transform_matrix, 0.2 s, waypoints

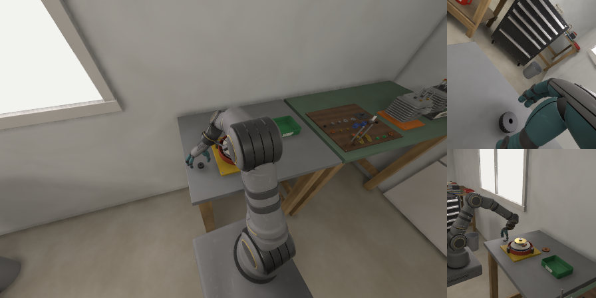R 439 84 29, 0 0 -100, -4 100 0, 64, tips 13 2 105, 18 77 106, 3 79 105. Base. Camera 13 132 593, 62 -23 -75, -34 -94 0
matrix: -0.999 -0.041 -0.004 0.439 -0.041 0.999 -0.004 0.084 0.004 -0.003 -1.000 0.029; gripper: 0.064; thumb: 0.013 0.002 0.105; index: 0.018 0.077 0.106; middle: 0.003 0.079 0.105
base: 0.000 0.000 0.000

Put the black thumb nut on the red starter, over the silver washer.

matrix: -0.999 -0.040 -0.003 0.439 -0.040 0.999 -0.003 0.084 0.003 -0.003 -1.000 0.014; gripper: 0.043; thumb: 0.013 0.014 0.105; index: 0.018 0.066 0.106; middle: 0.003 0.067 0.105
